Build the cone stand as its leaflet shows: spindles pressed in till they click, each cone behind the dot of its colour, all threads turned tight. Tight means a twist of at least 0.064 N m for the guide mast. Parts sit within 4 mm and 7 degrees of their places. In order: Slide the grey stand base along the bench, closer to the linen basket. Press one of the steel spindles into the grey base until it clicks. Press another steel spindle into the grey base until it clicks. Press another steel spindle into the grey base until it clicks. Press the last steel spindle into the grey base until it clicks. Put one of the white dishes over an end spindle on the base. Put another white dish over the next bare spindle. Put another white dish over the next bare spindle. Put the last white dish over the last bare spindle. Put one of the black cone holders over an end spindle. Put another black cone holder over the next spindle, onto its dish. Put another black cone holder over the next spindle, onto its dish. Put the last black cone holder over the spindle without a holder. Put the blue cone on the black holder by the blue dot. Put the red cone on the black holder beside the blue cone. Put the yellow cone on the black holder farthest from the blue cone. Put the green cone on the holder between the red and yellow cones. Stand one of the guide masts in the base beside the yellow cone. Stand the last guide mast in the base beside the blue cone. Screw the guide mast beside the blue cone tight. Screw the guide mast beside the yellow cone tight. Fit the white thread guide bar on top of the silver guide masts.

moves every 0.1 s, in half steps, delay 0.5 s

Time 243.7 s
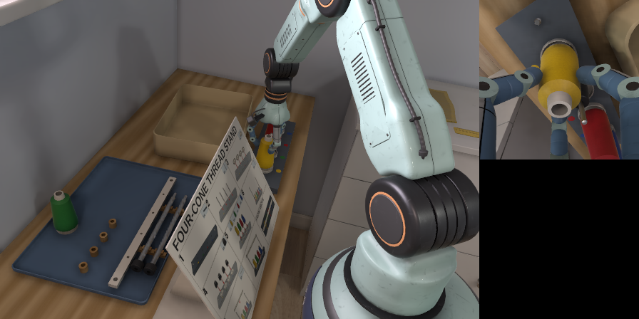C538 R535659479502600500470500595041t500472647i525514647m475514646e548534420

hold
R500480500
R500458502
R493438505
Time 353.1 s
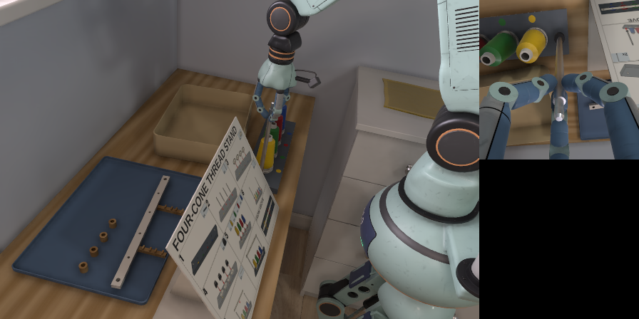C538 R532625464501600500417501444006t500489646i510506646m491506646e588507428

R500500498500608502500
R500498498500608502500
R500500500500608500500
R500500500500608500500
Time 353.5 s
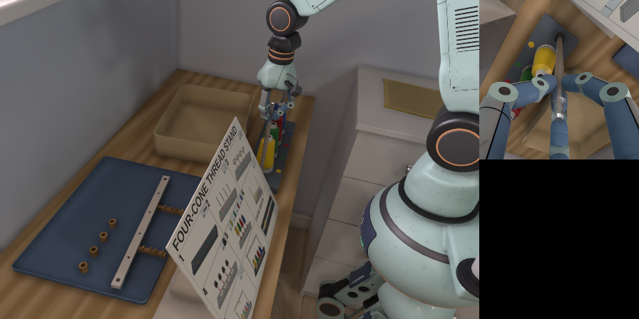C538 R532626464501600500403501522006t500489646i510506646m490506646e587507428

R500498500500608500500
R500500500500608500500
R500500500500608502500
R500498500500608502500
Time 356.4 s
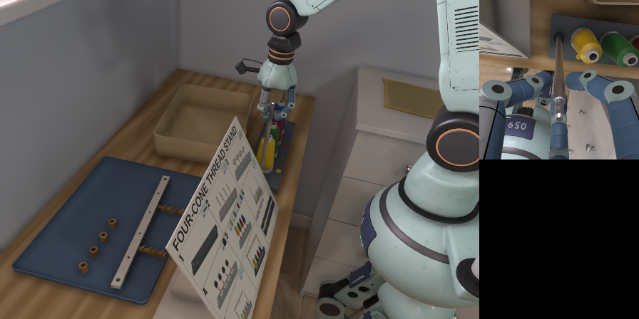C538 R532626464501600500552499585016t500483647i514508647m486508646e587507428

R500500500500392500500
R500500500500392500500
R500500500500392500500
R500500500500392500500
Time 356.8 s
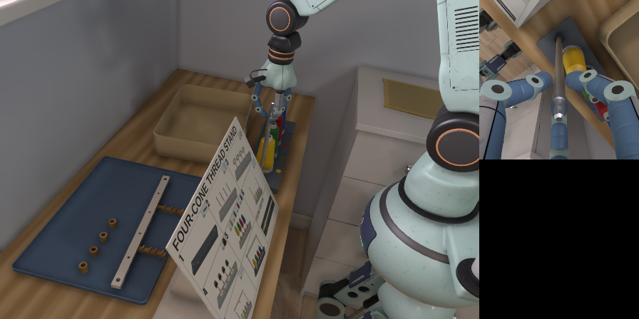C538 R532626464501600500473500596017t500483647i514508647m485509646e587507428

R500500500500392500500
R500500500500392498500
R500500500500392498500
R500500500500392500500
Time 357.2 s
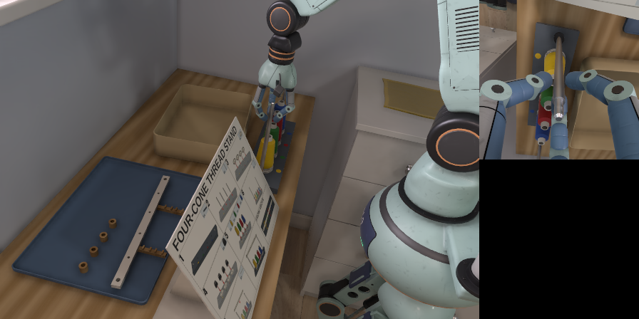C538 R532626464501600500411500546017t500483647i514508647m485509646e588507428

R500500500500392500500
R500500500500392500500
R500500500500390500500
R500500500500392500500
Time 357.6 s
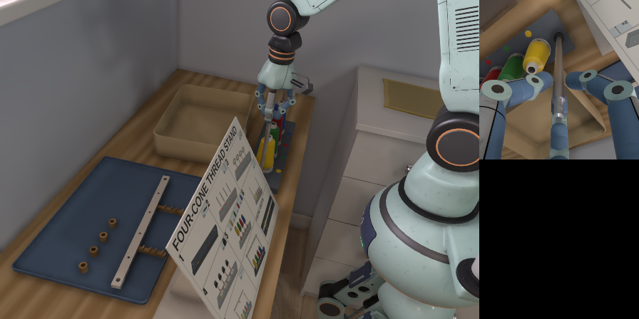C538 R532626464501600500406501466017t500483647i514508647m485509646e587507428

R500500500500392500500t500506500i496497500m504498500
R500500500500392500500
R500500500500400500500t500506500i495497500m504498500
R500500500500438500500t500501500i495497500m504497500
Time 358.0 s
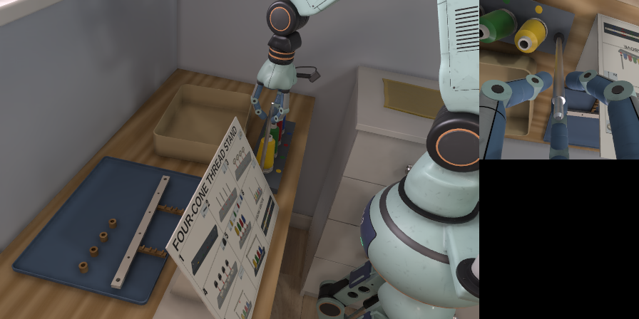C538 R532626464501600500461500408017t500483647i514508647m485509646e587507428

R500500500500486500500t500500499i499500499m504497500
R500500500500544500500t500503498i497498498m501499499
R500502500500588500500t500508497i493496496m505497497
R500502500500604500500t500511496i488494494m509495494
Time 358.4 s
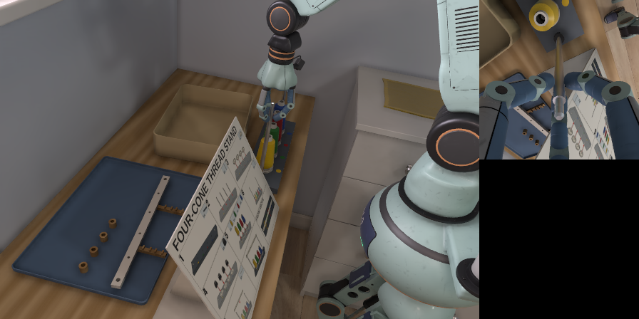C538 R532626464501600500541499409011t500487647i512507647m487508647e587507428

R500500500500608500500t500512495i485493492m512492493
R500500498500610500500m511492493
R500500498500610500500
R500500498500608500500
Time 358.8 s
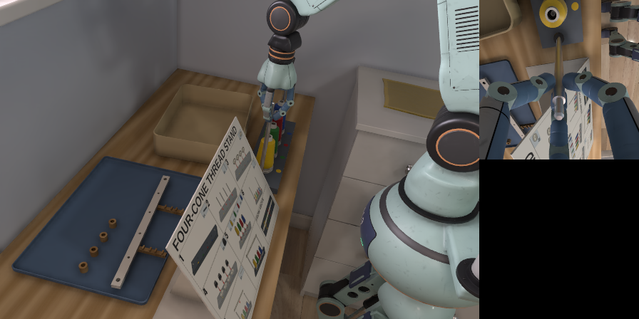C538 R532625464501600500552499415009t500487647i511506647m489506647e587507428

R500500498500608500500
R500500498500608500500
R500500500500610500500
R498500500500608500500
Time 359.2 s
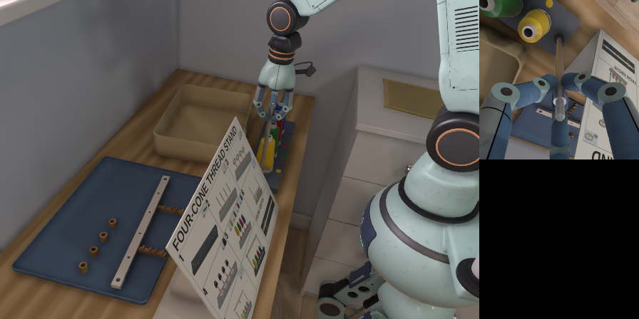C538 R532626465501600500475500403006t500489647i511505647m490507646e587507428

R498500500500608500500
R500500500500610500500
R500500500500610500500
R500500500500608500500i486495493m511492493
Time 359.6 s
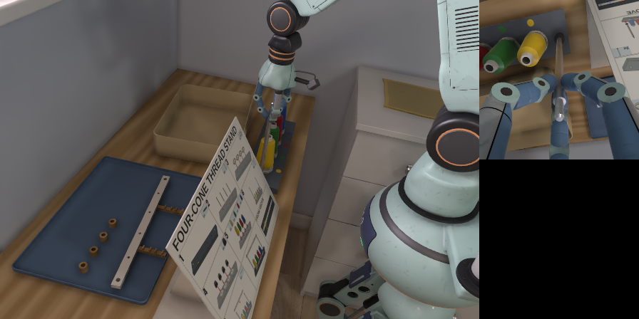C538 R532626464501600500412501453006t500489647i510505647m490506646e587507428

R500500500500608500500
R500500500500608500500
R500500500500608500500
R500500500502608500500
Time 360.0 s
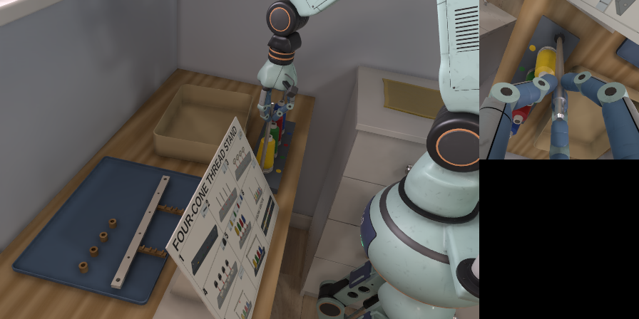C538 R532626464501600500406501533006t500489647i510505647m490506646e587507428

R500500500502608500500i485494492m511491493
R500500500500608502500
R500500500500608502500
R500500500500610500500
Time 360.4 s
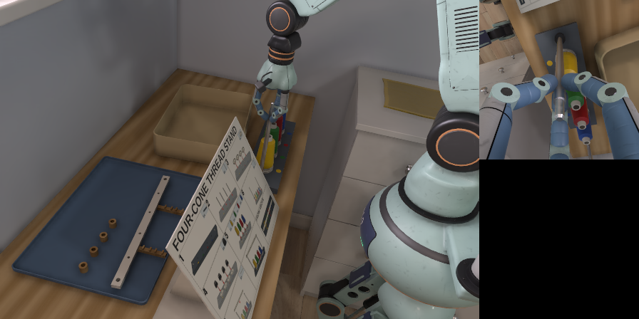C538 R532626464501600499459501591006t500490647i510505647m490507646e587507428

R500500500500608500500
R500500500500610500500
R500500500500608500500
R500500500500608500500
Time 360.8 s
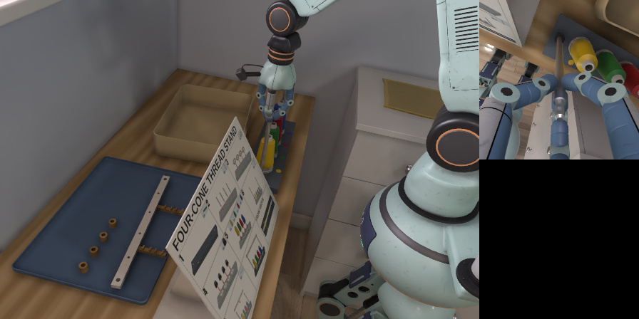C538 R532626464501600500539500592006t500490647i510505647m490507646e587507428

R502500500500602500500
R502500500500564500500
hold
Rt500509496i487496494m509492494
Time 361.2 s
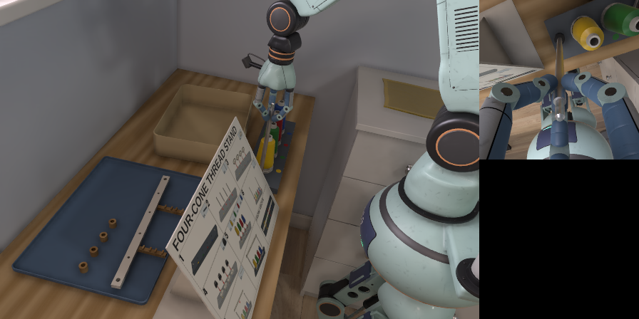C538 R532626464500600500594500534006t500490647i510505647m490507646e587507428

Rt500507496i489497494m507493495
Rt500505497i491498496m505495496
R500500498500502498500t500502499i497499499m502498499
R500500498500494498500t500499500i501500500m499501500
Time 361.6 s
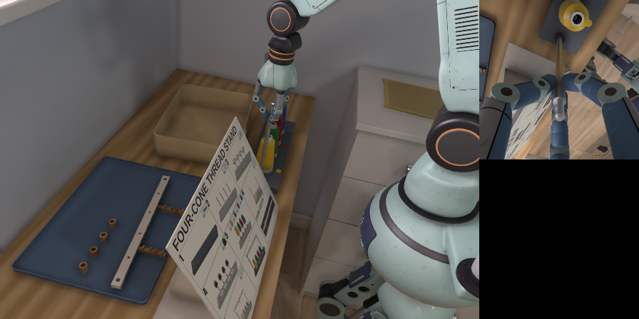C538 R532626465500600500594500467006t500490647i510505647m490506646e587507428

R500500500500456500500t500497500i503502500m498502500
R500500500500414500500t500495500i504503500m496503500
R500500500500396500500t500495499i504503499m495503500
R500500500500392500500m497501500
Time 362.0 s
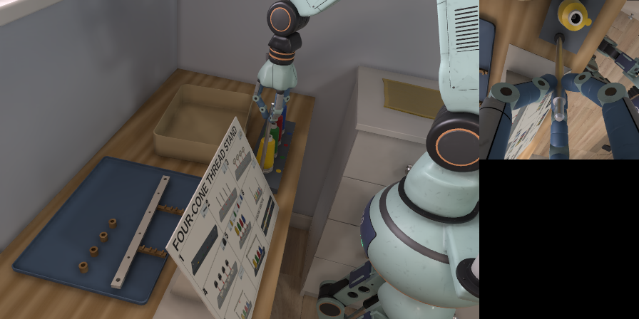C538 R532626465500600500594500466007t500489647i510505647m490506646e587507428

R500500500500392500500i501501499m499500500
R500500500498392500500t500500501
R500500500498392500500t500501500
R500500500500390500500
